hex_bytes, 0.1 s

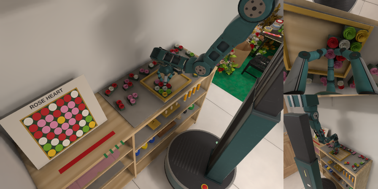R 149 904 898, 0 100 0, -91 0 -42, 25, tips 0 -22 152, 17 10 152, -18 11 153. Base. Camera 1731, 0 76 65, 100 0 0

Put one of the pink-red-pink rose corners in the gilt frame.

802801820800800800EE88008008008008008008007F3800800800800
